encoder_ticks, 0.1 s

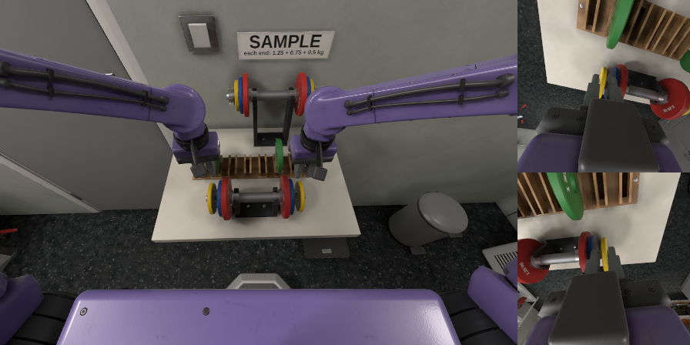R joints 146 27 39 121 -32 -65 71, 411 -118 988, 2 2 -100, 10 -100 -2, 18. L joints 154 20 30 121 -22 -59 70, 411 138 991, 1 0 -100, 11 -99 1, 18. Torso joints 737. Base. Head 0 57. Camera 118 0 1439, 54 0 -84, 0 -100 0
3710,2355,2497,3420,1680,1305,2854,18,3805,2273,2388,3427,1793,1376,2848,18,737,0,0,2048,2047,2700

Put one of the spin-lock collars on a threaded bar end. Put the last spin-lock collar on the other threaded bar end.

3605,2452,2531,3308,1603,1274,2590,18,3757,2265,2322,3269,1862,1333,2929,18,737,0,0,2048,2047,2700
